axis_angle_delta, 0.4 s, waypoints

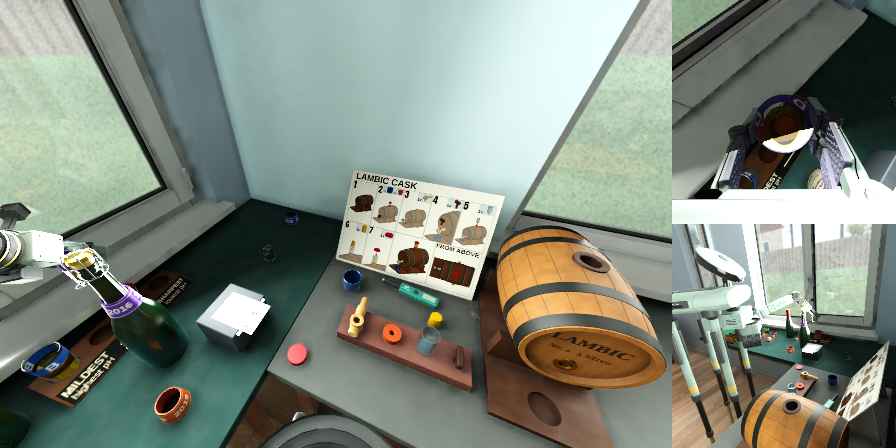R 638 500 219, 62 15 -77, 24 -97 0, 52. Base. Head -6 38. Camera 242 -9 582, 78 -8 -61, -11 -99 0

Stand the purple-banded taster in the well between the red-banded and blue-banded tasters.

position: -5.3 2.8 -10.5; rotation: -0.05 -0.07 -1.00 0.4; gripper: 4.8
head: -0.1 -0.1
